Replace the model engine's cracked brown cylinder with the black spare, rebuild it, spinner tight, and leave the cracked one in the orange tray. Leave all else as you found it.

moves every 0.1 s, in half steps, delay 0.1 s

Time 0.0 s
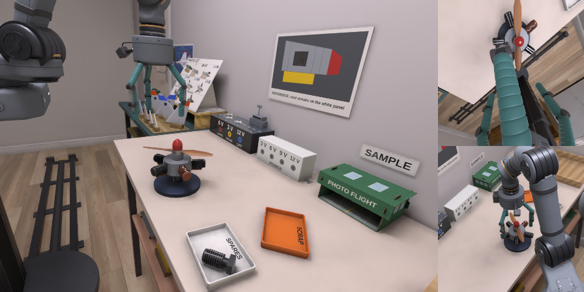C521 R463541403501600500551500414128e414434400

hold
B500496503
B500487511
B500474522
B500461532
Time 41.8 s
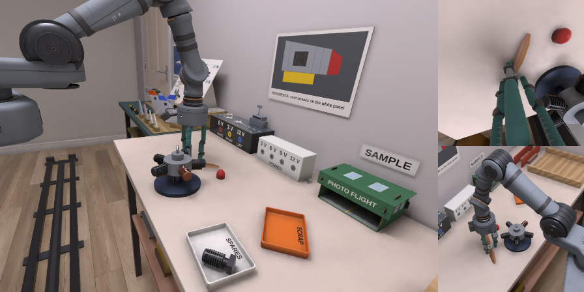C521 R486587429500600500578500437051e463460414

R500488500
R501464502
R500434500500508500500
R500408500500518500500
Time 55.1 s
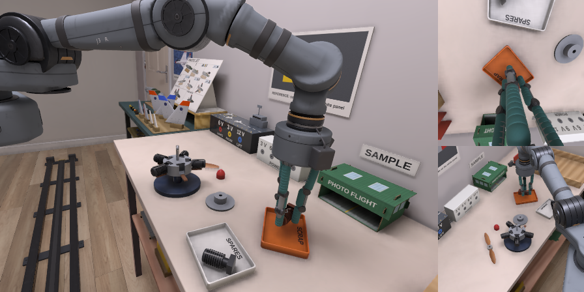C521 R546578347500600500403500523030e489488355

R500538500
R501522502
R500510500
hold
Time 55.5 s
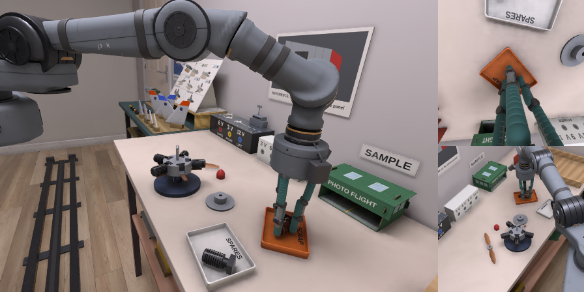C521 R546584347500600500403500523030e490492355

hold
R500502500500500500515
hold
hold
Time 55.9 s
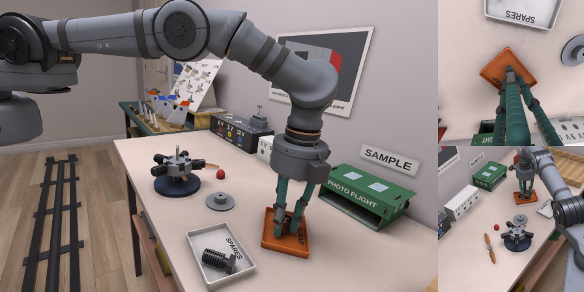C521 R546584347500600500403500523031e490492355

hold
hold
hold
R499490498
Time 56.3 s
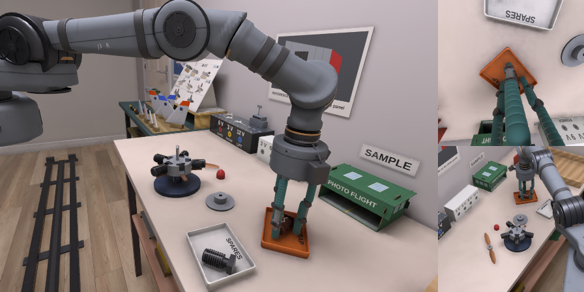C521 R546585347500600500403500523046e490492355

R499468498
R490456494501508502500
R471458485501520504500
R446468469502540506500
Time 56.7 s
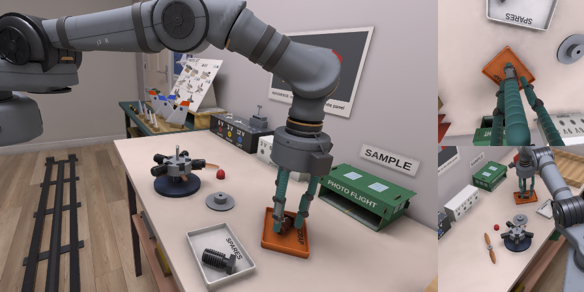C521 R545579347500600500403500525046e489488355

R422474457501564510500
R408480451500582515500
R403486448498590517500
R405494447497590518500
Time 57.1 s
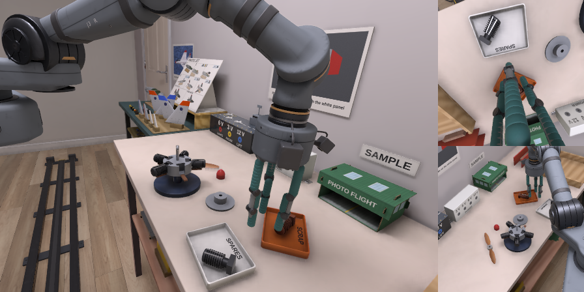C521 R530573338495600502423495564046e483474351

R405500449495586518500
R420508458494572516500
R446518469495548512500
R473520485498526507500
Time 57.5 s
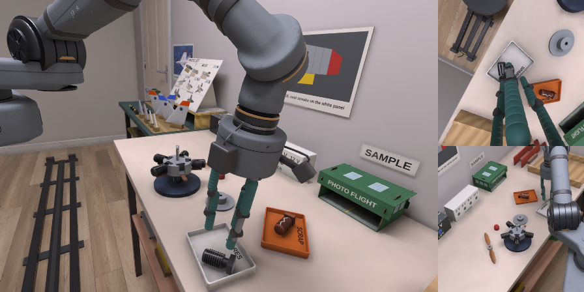C521 R511573328487599506475491596046e476469345

R490512494499510504500
R498504499
hold
hold
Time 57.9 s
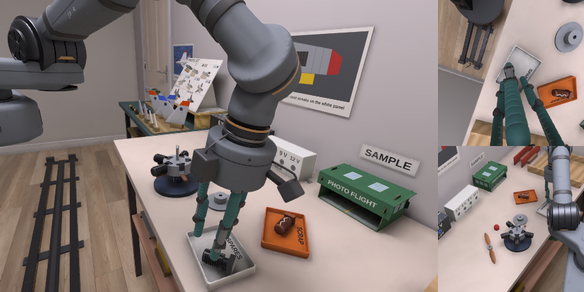C521 R507576326484599507487491599046e475470344

R501518496
R500536494
R501538496500498500500e511518489
R501528498
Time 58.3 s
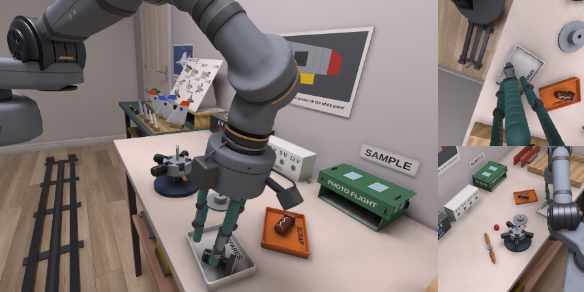C521 R507579325484598507487491599046e476473343

R500514500
R500504500
hold
hold
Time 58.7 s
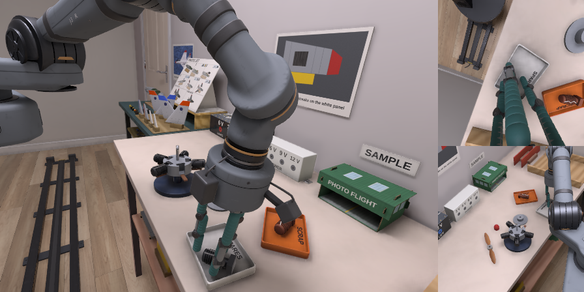C521 R507583325484598506486491599046e478474341

R500500500500500500460
R500500500500500500460
R500500500500500500460
R500500500500500500461
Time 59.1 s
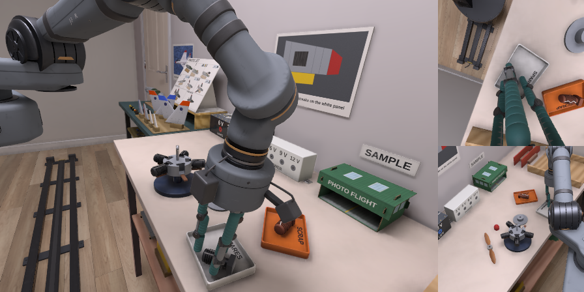C521 R507583325484598506486491599040e478474341

hold
hold
hold
hold
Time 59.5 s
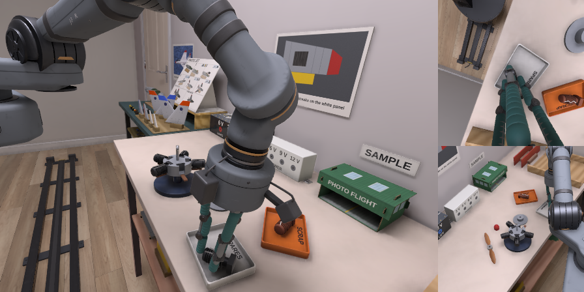C521 R507583325484599506486491599031e478474341

R500496500
R500480500
R500466500
R498474501
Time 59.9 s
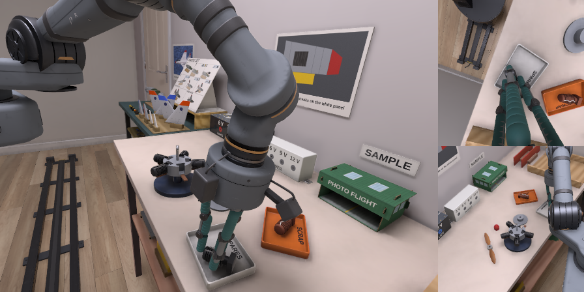C521 R507581325484599506486491599031e477473342

hold
hold
R502500499
R501496502500498500500
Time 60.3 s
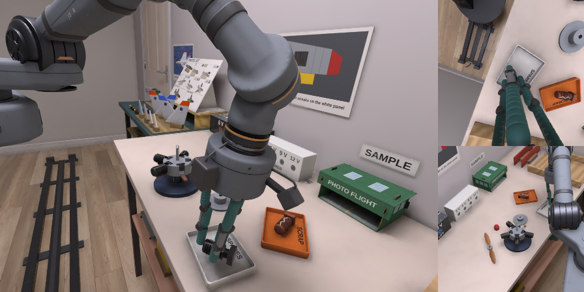C521 R507578325484598506486491599031e476471342

R495484514501490498500
R489470528501474496500
R482460548502442491500
R473458569505412488500
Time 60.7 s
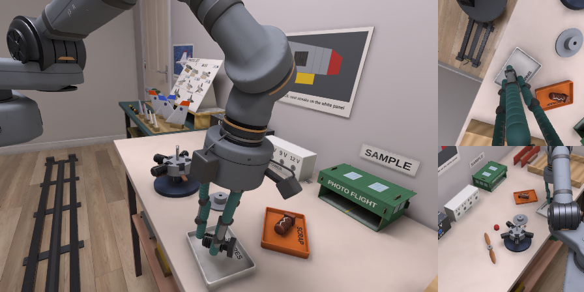C521 R506575327485599505477491597031e474467345

R470460579505394486500
R470464581503388487500
R470466581499388490500
R468468581496386493500
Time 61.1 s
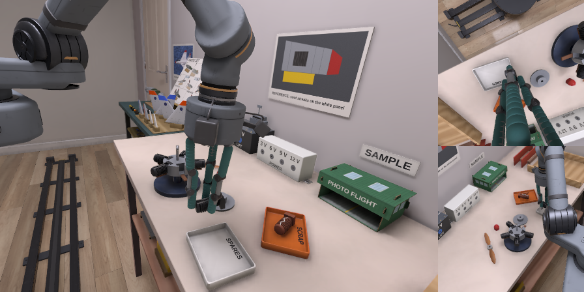C521 R501566344494600499417496555031e464453360

R467470584494386493500
R469472583491386496500
R469476583489386499500
R469482583487390499500
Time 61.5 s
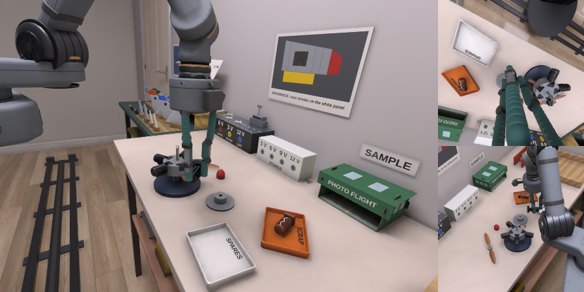C521 R494560361504600492404502474031e452443375

R473494574487408499500
R477506560488432501500
R487524535494462502500
R495536512
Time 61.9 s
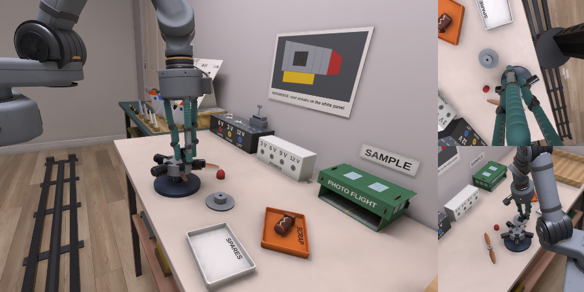C521 R488558377511599487443496418031e444439387

R498526501501498502500
R500508500
hold
R500500500
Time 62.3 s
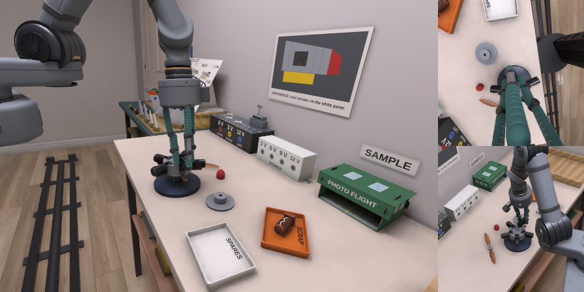C521 R487563379511599487448495415031e447441389

hold
R499502498
R499504498499502498500
R499508498
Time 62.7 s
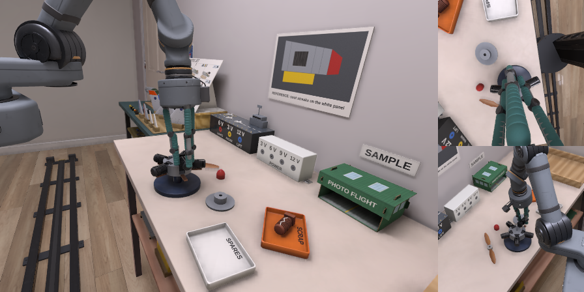C521 R487563379511599487448495415031e447441389

R500510500
R500510500
R500510500
R500510500
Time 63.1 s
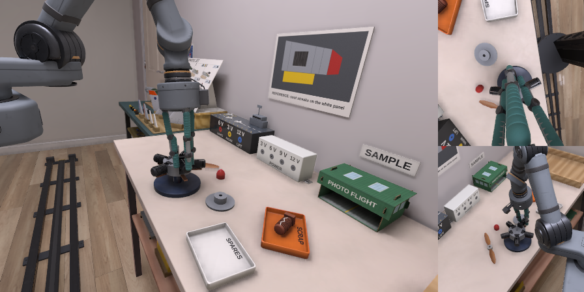C521 R487565379512598487447495415031e448442389

R500510500
R500512500
R500512500
R500510500
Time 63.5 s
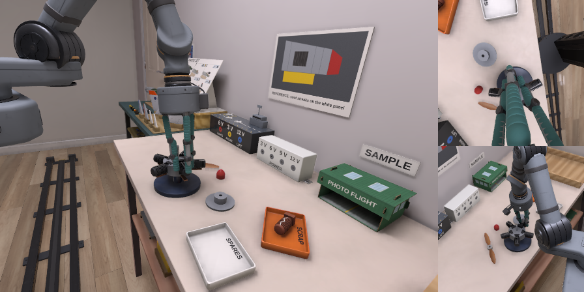C521 R487567379512598487447495415031e449443389

R500510500
R500510500
R500510500
R500506500
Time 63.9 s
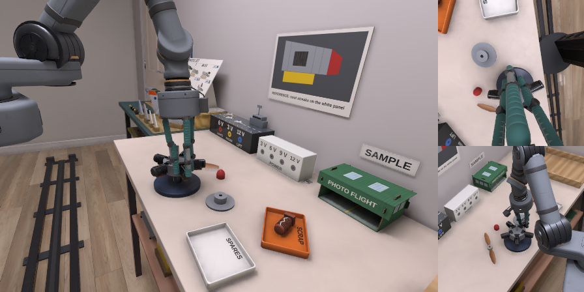C521 R487570379512598487447495415031e451445389

hold
hold
R500502500500500500522
hold
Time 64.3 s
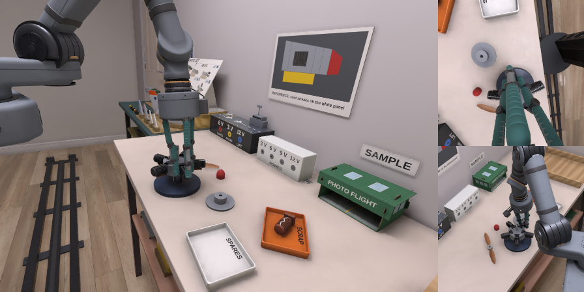C521 R487570379512598487447495415031e451445389

R500502500
hold
hold
hold
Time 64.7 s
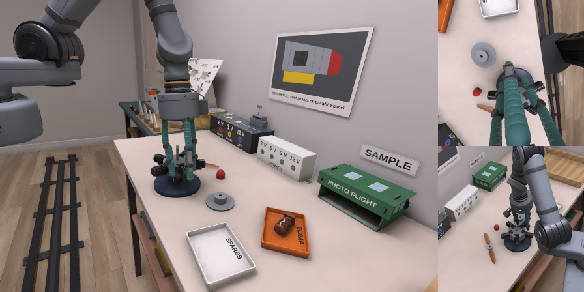C521 R487571379512598487447495415053e451446389

R500488500
R500466500
R500446500501494502500
R500436500500482506500
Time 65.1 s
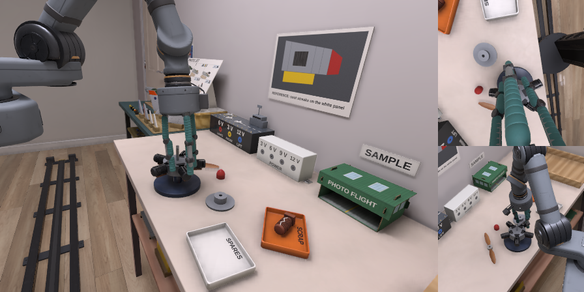C521 R487566379512598487448495415053e449443389

R517448495501460510500
R545472492502434514500
R569504485505418517500
R586530481507412517500
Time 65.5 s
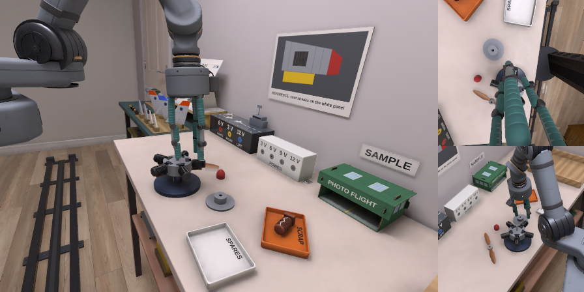C521 R493557378508599491482492402053e447439385

R586554481508412514500
R572574484509414510500
R549582491508430506500
R526574495505458503500
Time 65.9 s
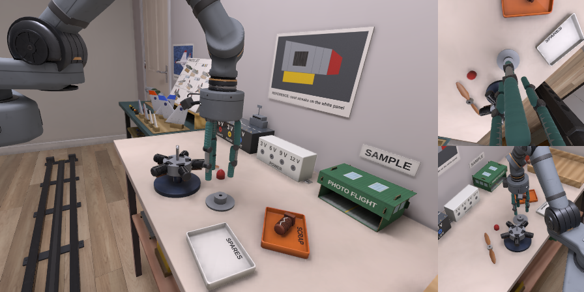C521 R510569374500600498544498410053e467450376

R508552498502480499500
R502524499501492498500
hold
hold
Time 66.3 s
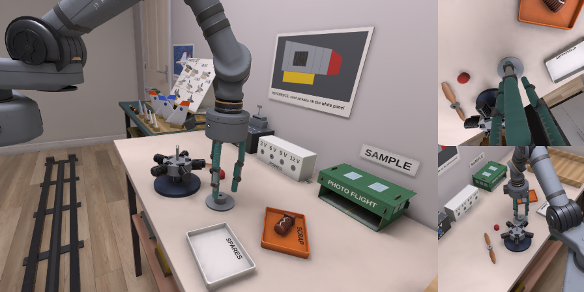C521 R512578374500600500557500418053e475458373

hold
R500518500500500500493
R499532498
R501532498
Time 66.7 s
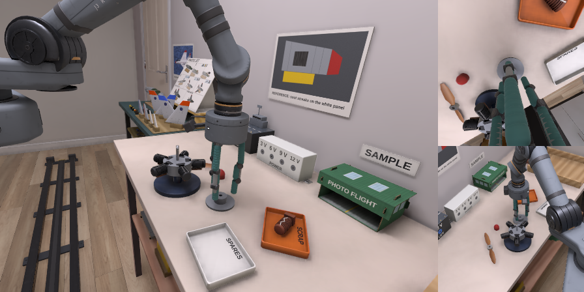C521 R512581374500600500556500417050e476459373

R502524499
R500512500
hold
hold
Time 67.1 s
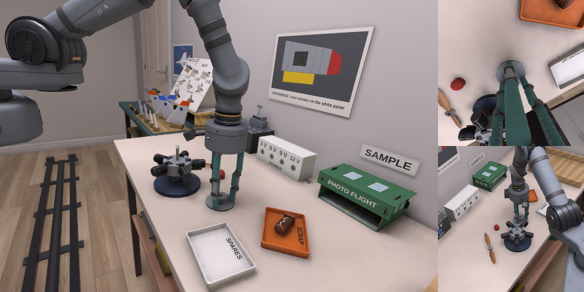C521 R512585373500600500556500417046e478462373

R500500500500500500460
R500500500500500500460
R500500500500500500460
R500500500500500500462
hold
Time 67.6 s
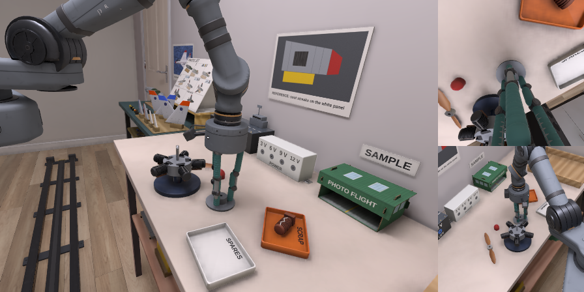C521 R512585373500600500556500417033e478462373

hold
hold
hold
R500496500
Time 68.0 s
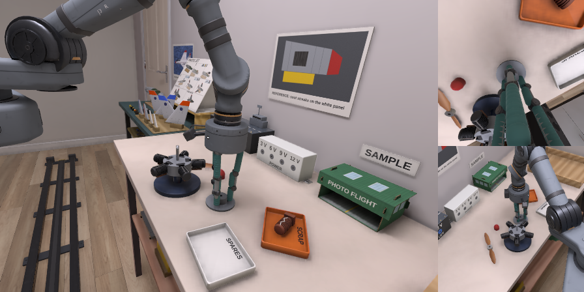C521 R512585373500600500556500417032e478462373

R500478500
R500454500
R498426501
R495406504
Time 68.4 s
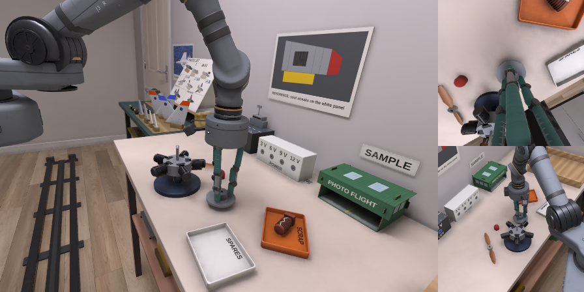C521 R512580373500600500556500417032e476459373

R478406512
R459414524
R440426537
R428436547
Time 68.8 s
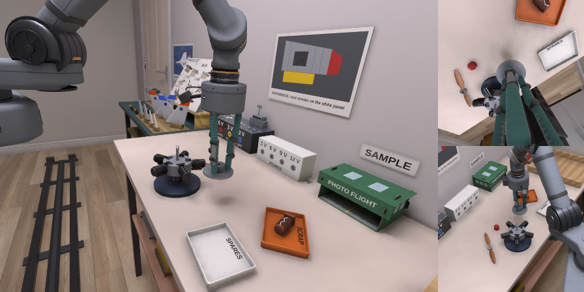C521 R507560376501600500556500417032e464446374

R419448551
R415458552
R416474550
R425492545
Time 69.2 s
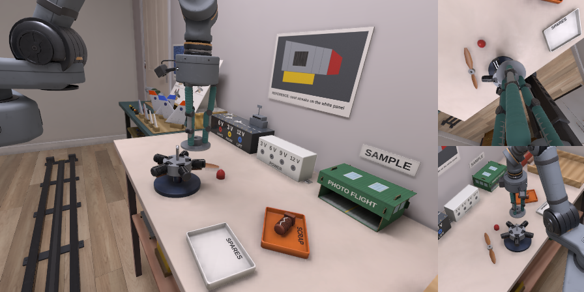C521 R491549386501600500556499417032e446436381

R450516530
R479532514
R495526504
R500510500
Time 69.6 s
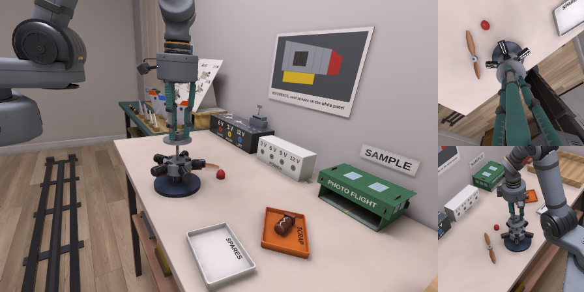C521 R480551393500600500556500417032e440434385

hold
hold
hold
R502506499
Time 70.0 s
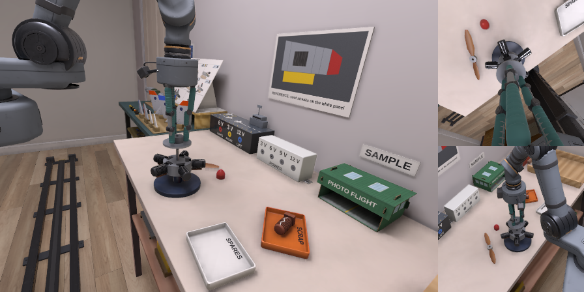C521 R480552393500600500556500417032e441435385

R501510498
R499510498
R500508500
R500510500
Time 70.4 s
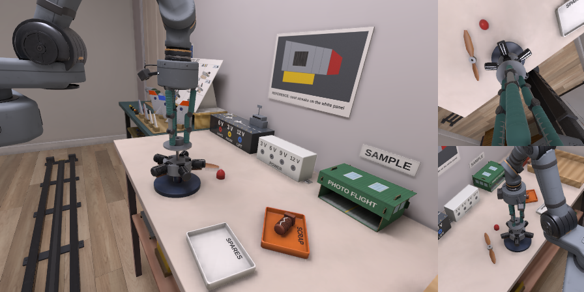C521 R480554393500600500556500417032e442435385

R500510500
R500510500
R500508500
R500506500
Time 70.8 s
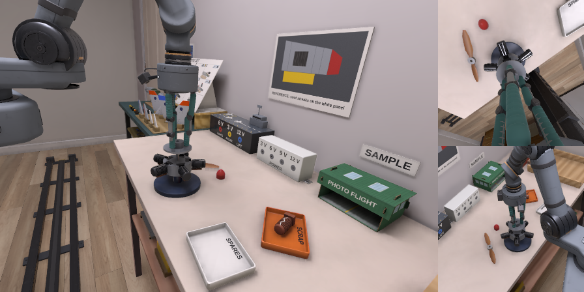C521 R480556393500600500556500417032e444436386

hold
hold
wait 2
R498504501
R498508501
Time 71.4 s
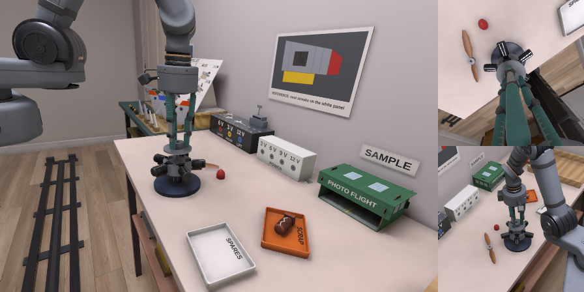C521 R480556393500600500556500417032e444436386

R500512500
R500500500
hold
hold
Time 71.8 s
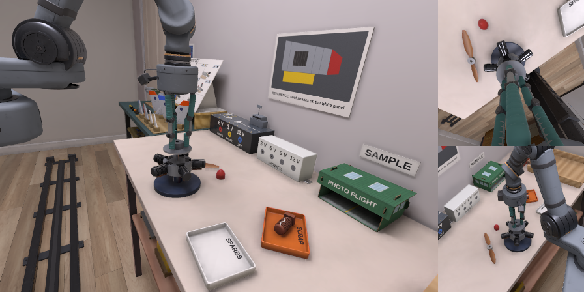C521 R480556393500600500556500417032e444436386

hold
hold
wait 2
R499500502
R499502502
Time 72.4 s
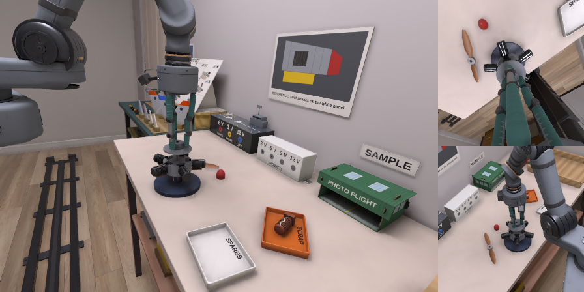C521 R480556393500600500556500417032e444436386

hold
hold
R499500498
hold
R502498499
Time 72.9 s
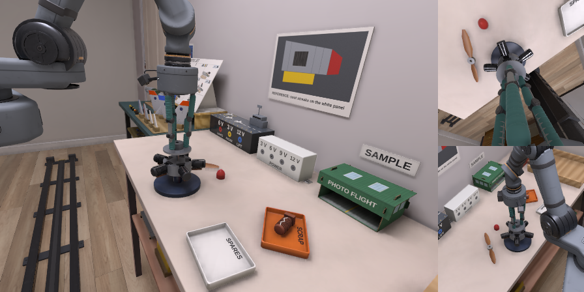C521 R480556393500600500556500417032e444436386

hold
hold
R501500502
R499500502
R498502501
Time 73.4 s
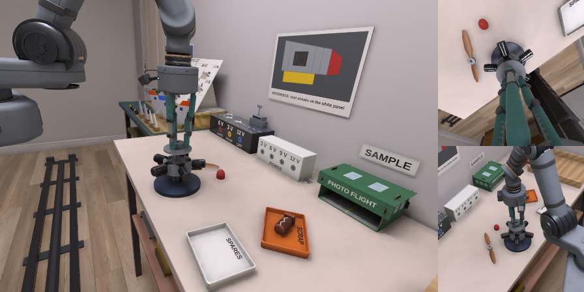C521 R480556393500600500556500417032e444436386

R500506500
R500508500
R500510500
R500510500
